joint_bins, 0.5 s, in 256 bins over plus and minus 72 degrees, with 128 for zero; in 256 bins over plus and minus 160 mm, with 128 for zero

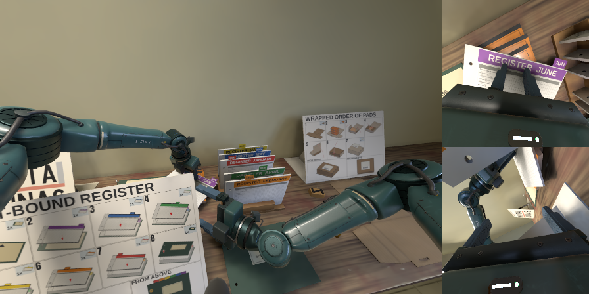R joints 83 33 -123 130 141 52 -144, 384 49 122, 59 80 -13, -25 3 -97, 108. L joints 103 21 -126 75 -74 50 19, 592 115 49, 23 -13 -97, -50 -87 0, 33. Torso joints 344. Base. Camera 118 -2 493, 84 -2 -54, -2 -100 0

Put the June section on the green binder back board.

128 128 128 128 128 128 128 251 130 133 129 143 116 129 153 78 128 128 128 128
